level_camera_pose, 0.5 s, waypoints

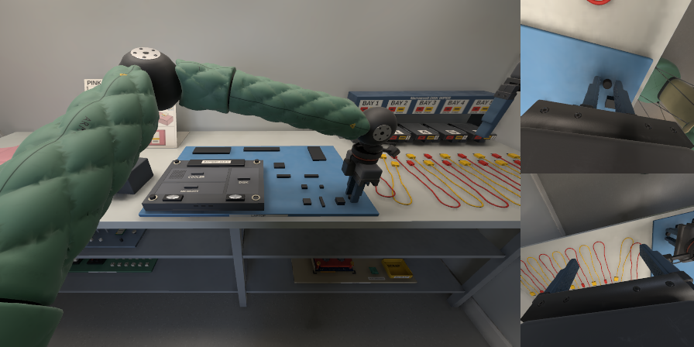R 505 152 375, 0 100 0, -100 0 0, 110. L 268 378 450, 0 100 0, 0 0 -100, 25. Head 0 33. Camera 1256, 0 56 83, 100 1 0
R626538344500600500400500500110 L567595362500600500500500400025 E500500

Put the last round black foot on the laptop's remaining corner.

L567595362500600500500500400000
